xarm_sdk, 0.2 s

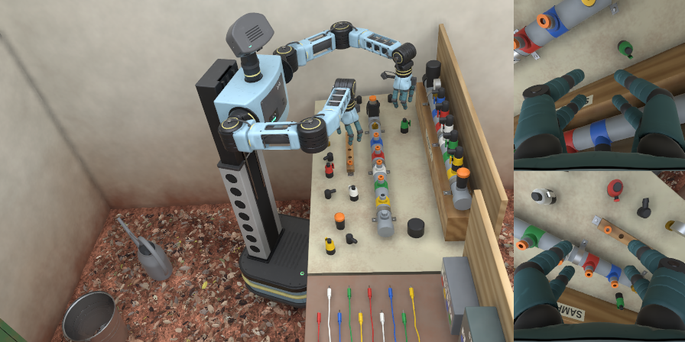R 358 100 206, 0 0 -100, -74 67 0, 66, tips 19 -40 131, 19 42 131, -19 42 131, -19 -42 131. L 517 331 213, 0 0 -100, 15 99 0, 34, tips 19 25 131, 19 -26 131, -19 -25 131, -19 25 131. Base. Camera 828 -1234 1380, -43 61 -67, 89 41 -20
right.set_servo_cartesian([358.0, 100.0, 205.9, 179.9, -0.3, -132.0])
right.set_gripper_position(499)
right.move_thumb(18.6, -39.8, 131.3)
right.move_index(18.6, 42.0, 131.4)
right.move_middle(-18.6, 42.0, 131.4)
right.move_ring(-18.6, -42.0, 131.4)
left.set_servo_cartesian([517.2, 330.7, 213.4, -179.9, 0.1, 171.1])
left.set_gripper_position(262)
left.move_thumb(18.5, 25.0, 130.9)
left.move_index(18.6, -25.6, 131.4)
left.move_middle(-18.6, -25.0, 131.0)
left.move_ring(-18.6, 25.4, 131.1)
base.move(0.0, 0.0, 0.0)

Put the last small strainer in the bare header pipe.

right.set_servo_cartesian([357.8, 107.3, 186.4, 179.9, -0.2, -132.0])
right.set_gripper_position(343)
right.move_thumb(18.6, -27.8, 131.3)
right.move_index(18.6, 31.0, 131.4)
right.move_middle(-18.6, 31.0, 131.4)
right.move_ring(-18.6, -31.0, 131.4)
left.set_servo_cartesian([517.3, 330.7, 213.4, -179.9, 0.1, 171.1])
left.set_gripper_position(263)
left.move_thumb(18.5, 25.7, 130.8)
left.move_index(18.6, -26.3, 131.3)
left.move_middle(-18.6, -24.7, 131.0)
left.move_ring(-18.6, 25.2, 131.1)
base.move(-0.1, 0.0, 0.0)
